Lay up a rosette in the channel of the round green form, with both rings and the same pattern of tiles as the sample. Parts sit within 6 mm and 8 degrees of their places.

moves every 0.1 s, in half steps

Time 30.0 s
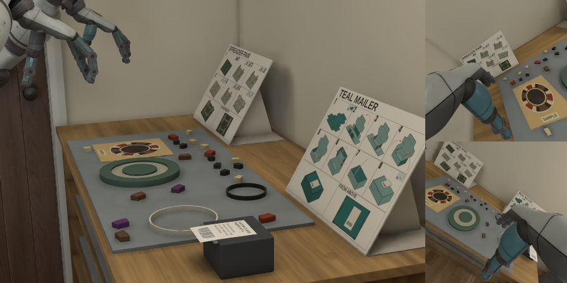C516 R406574657500600500593500536119t521486652i530630654m506630655e359577550 L411585801500600499406500465119t522514652i530370654m506370654e308600840

hold
Li499500500m500502500
Li497500500m500524498
Li494500500m500554482
Li493500499m502567454
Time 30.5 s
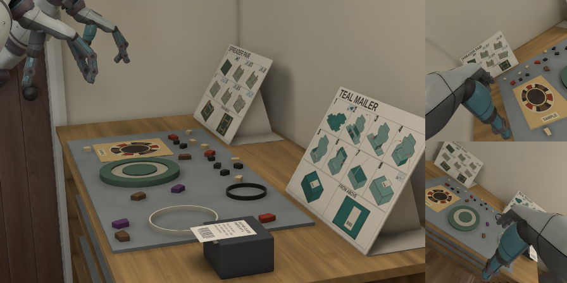C516 R406574657500600500593500536119t521486652i530630654m506630655e359577550 L411585801500600499406500465103t522514652i526371653m506410646e308600840

Lm503550448
Lm502523462
Lm501506484
Lm500502492
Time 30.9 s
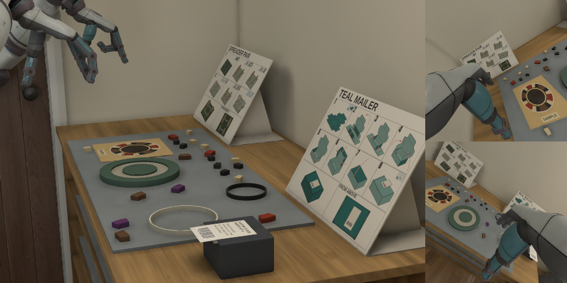C516 R406574657500600500593500536119t521486652i530630654m506630655e359577550 L411585801500600499406500465083t522514652i522374654m508446598e308600840

Lm500500494
Ri499500500m500498500
Ri497500500m500476498
Ri494500500m501446482
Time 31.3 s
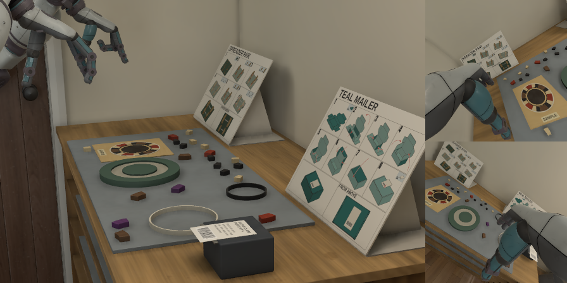C516 R406574657500600500593500536116t521486652i528629654m506616654e359577550 L411585801500600499406500465083t522514652i522375654m508446593e308600840

Ri493500499m502433454
Rm502450448
Rm502477462
Rm501494484
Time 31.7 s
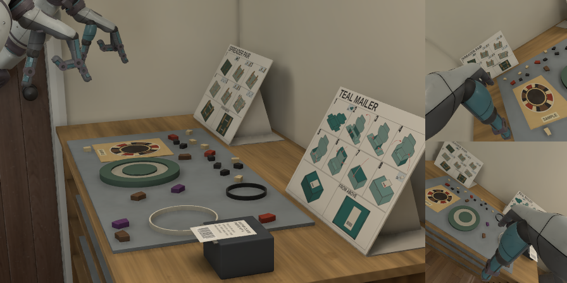C516 R406574657500600500593500536083t521486652i522626654m508555600e359577550 L411585801500600499406500465083t522514652i522375654m508446593e308600840

Rm501498492
Ri499499500m500500494 Li499501500
Rt500503501i499496500 L500498500t500497501i499504500
R500496500t500507501i499493500 Lt500493501i500507500
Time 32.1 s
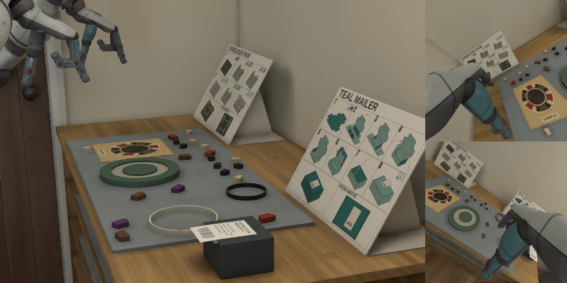C516 R406574657500600500593500536079t522487652i521619656m508554593e359577550 L411585801500600499406500465079t522513652i521381656m508446593e308600840

Rt500510501i500493499 L500496500t500490501i500507499
Rt500511501i500493499 Lt500489501i500507499
Rt500510500i500493499 Lt500490500i500507499
Rt500511500i500492500 Lt500489500i500508500
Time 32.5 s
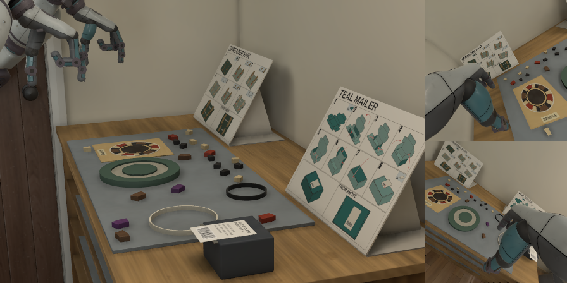C516 R406573657500600500593500536061t522501653i521611655m508554593e360577550 L411585801500600499406500465061t522499653i522389655m508446593e308599840

Rt500511500i500490497 Lt500489500i500510496
Rt500510499i501489491 Lt500490499i501511491
Rt500510493i502490485 Lt500490493i502510485
Rt502511487i503491484 Lt501489486i502509484
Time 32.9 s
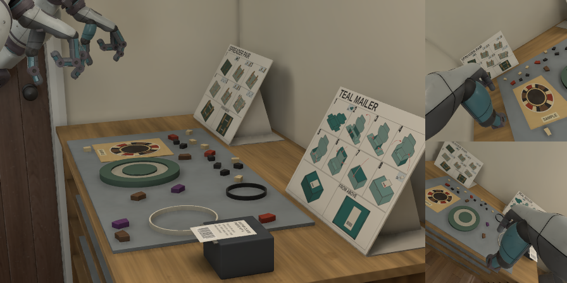C516 R406573657500600500593500536039t522515650i523596643m508554593e360577550 L411585801500600499406500465040t522485650i523404643m508446593e308599840

Rt502510483i502491489 L500502500t502490483i502509490
Rt502506487i501496495 Lt502494487i501504495
R500502500t501506492i501497499e497496497 Lt501494492i501504499e496498501
Ri500497500e495492495 Li500503500
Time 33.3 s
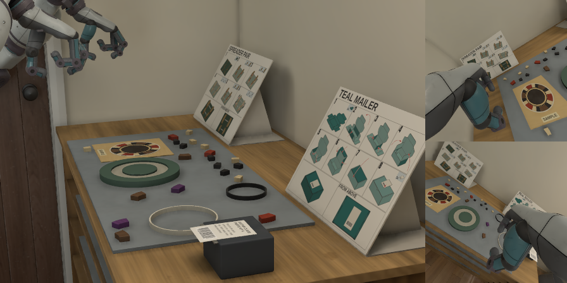C516 R406574657500600500593500536027t524525634i525589635m508554593e359577550 L412585801500600499406500465027t524475634i525411635m508446593e308599840

Rt500503498e492488494 L500500500e492492502
R500502500t500502499i500498500e492488494 Lt500498500i500502500e492492502
Rt500502500e492486494 L500502500t500498500e490490503
Rt500501500i500499500e492482492 Lt500499500i500501499e488488501
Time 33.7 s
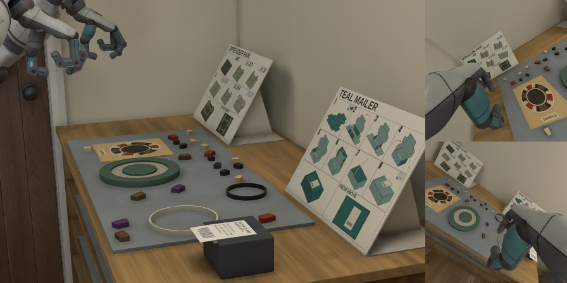C516 R406574657500600500593500536023t524527633i525587635m508554593e358574549 L411585801500600500406500465023t524473633i525413635m508446593e306597840

Rt500503499i501497499m500500498e489480491 Lt500497499i500503499m500500498e488486501
Rt500502500i500499500m500500499e487476489 Lt500498500i500499500m501500500e486484502
R500504500i500501500e487476489 L500506500i500501500m500500499e484484502
Rm500500501e484472488 Li500499500m500500501e484480502
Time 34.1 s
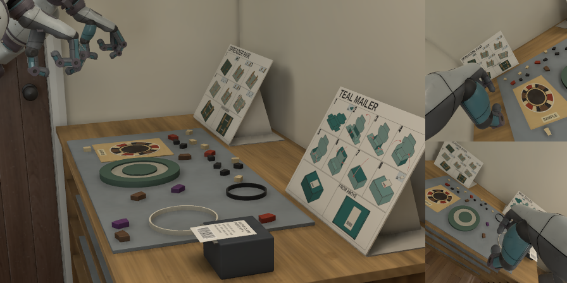C516 R406574657500600500593500536020t524529633i525586635m508554592e356570547 L412585801500600500406500465020t524471633i525414635m509446592e304594841

Ri500501500e484472488 Le484480502
Re485472490 Li500499500e484480502
Re487472489 Le484480500
Re485470490 Le482476501
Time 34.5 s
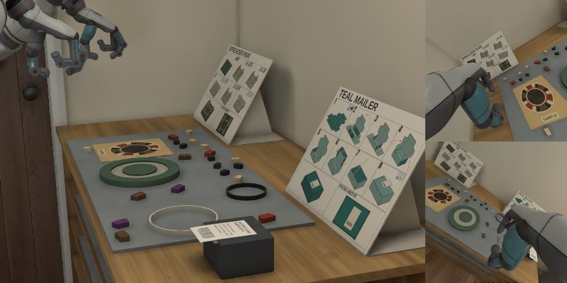C516 R406574657500600499593500536020t524530633i525587635m508555593e353564545 L412585801500600499406500465020t524470633i525413635m508446593e300590841

Re485468490 L498502501e482476501
R500502500e485468490 Le482478501
R498488501e502500501 L500502500
Re503488503
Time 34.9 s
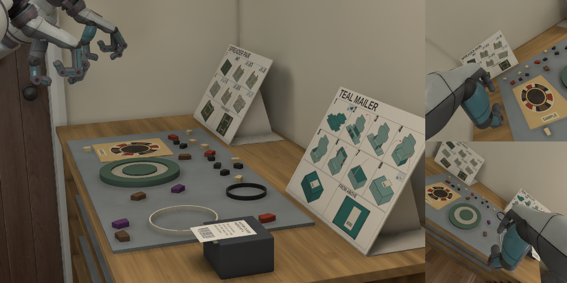C516 R406575657500600500593500536020t524530633i525587635m508555593e351563544 L412586801500600499406500465020t524470633i525413635m508446593e299588841

hold
hold
hold
B501499499
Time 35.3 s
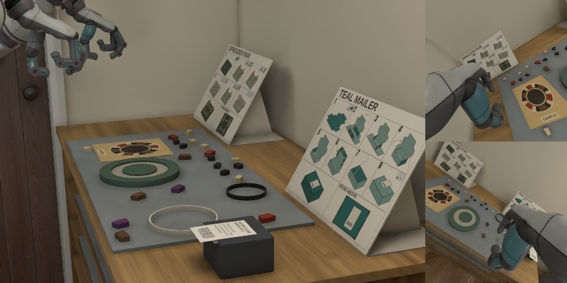C516 R406574657500600500593500536020t524530633i525587635m508555593e351562544 L412585801500600499406500465020t524470633i525413635m508446593e299588841

B508496494
R502500499 B519490486
B532483476
B544477467
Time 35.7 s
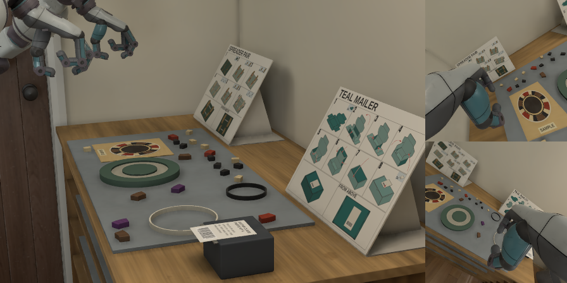C516 R413573649501600499595500531020t524530633i525587635m508555593e354562540 L425585792501600499405501469020t524470633i525413635m508446593e311588838

B553472461
B557469457
B558468456
B556469458
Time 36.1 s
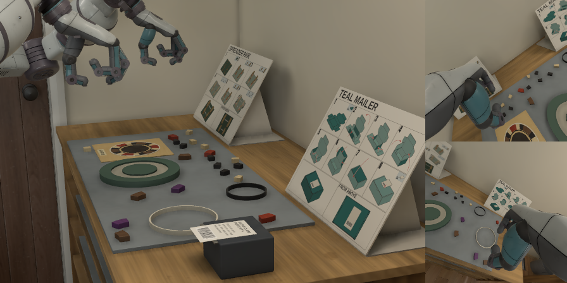C516 R435574624500600500598500520020t524530633i525587635m508555593e362562524 L464586765500600499402500481020t524470633i525413635m508446593e354588825

B551472462
B542477468
B531484476
B518491487
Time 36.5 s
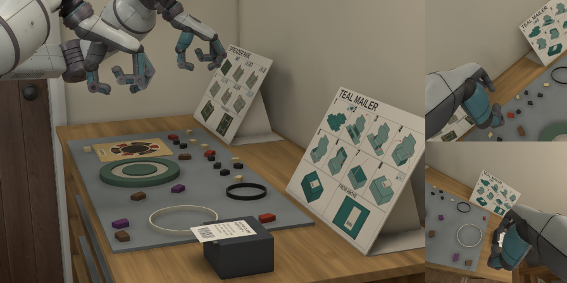C516 R449575605499600500599501512020t524530633i525587635m508555593e366562510 L489586743499600500401499489020t524470633i525413635m508446593e387588811

hold
hold
hold
hold
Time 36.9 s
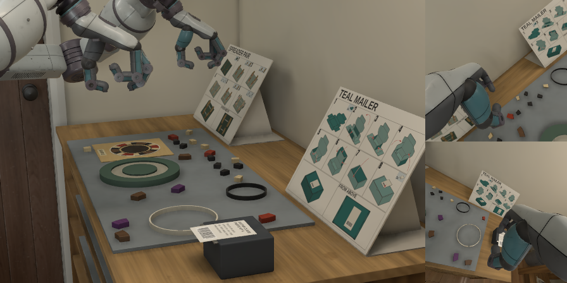C516 R447573606500600500599500512020t524530633i525587635m508555593e367562509 L487585744500600499401500489020t524470633i525413635m508446593e389588810

hold
hold
hold
hold
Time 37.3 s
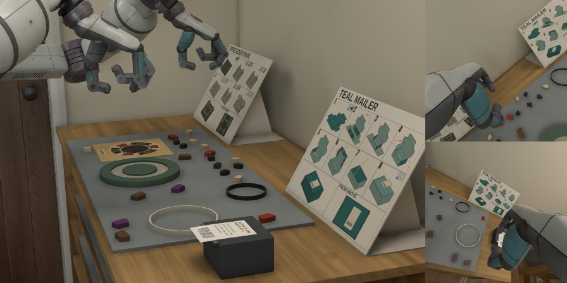C516 R448574605500600500599500512020t524530633i525587635m508555593e367562509 L489585743500600499401500489020t524470633i525413635m508446593e389588810

hold
hold
hold
R502502499 L502502499
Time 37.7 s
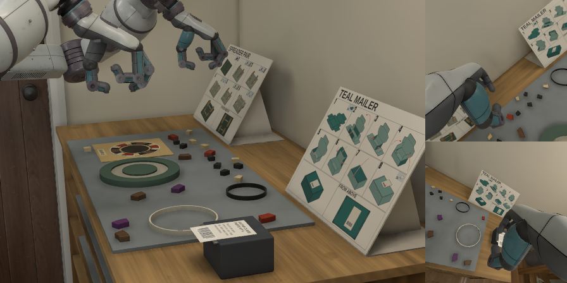C516 R448574605500600500599500512020t524530633i525587635m508555593e367562509 L489585743500600499401500489020t524470633i525413635m508446593e389588810

R500502500e498494499 L500502500e496496501
Re493488498 Le494492502
R500500500e491482496 L498502501e490486503
R500504500e489480497 Le488486503
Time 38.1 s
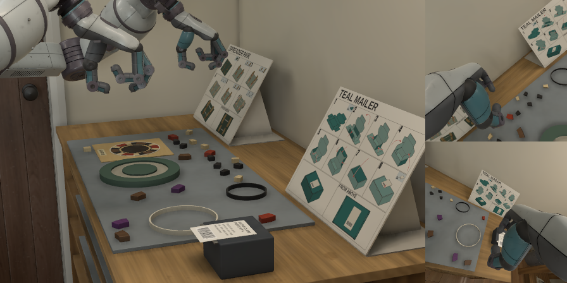C516 R448574605500600500599500512020t524530633i525587635m508555593e366560509 L488586743500600500401500489020t524470633i525413635m508446593e388587810

Re486474495 Le486480502
Re484470496 L502504499e484476502
Re482466497 Le482474501
R500504500e482462495 Le480470501
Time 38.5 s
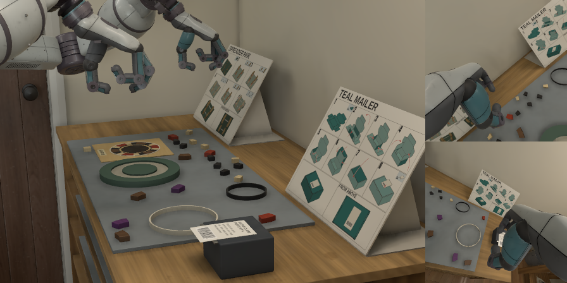C516 R448574605500600500599500511020t524530633i525587635m508555593e363554508 L489586743500600499401500489020t524470633i525413635m508446593e385582810

Re482460497 Le477468500
R500504500e481456497 Le475464501
Re481454497 Le475464499
Re481454499 Le474462497
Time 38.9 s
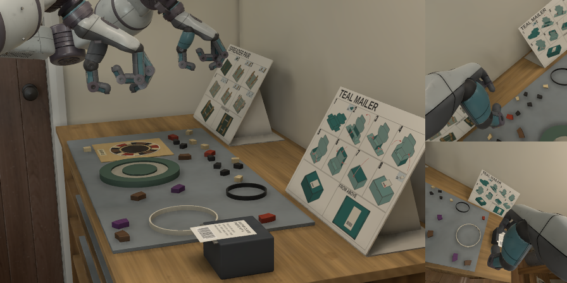C516 R448574605500600500599500512020t524530633i525587635m508555593e360545507 L489586743500600499401500489020t524470633i525413635m508446593e381575810

Re483456498 Le476462496
Re484456500 Le476462494
R500500500e486460502 L498504501e478466494
Re486464502 Le479468493
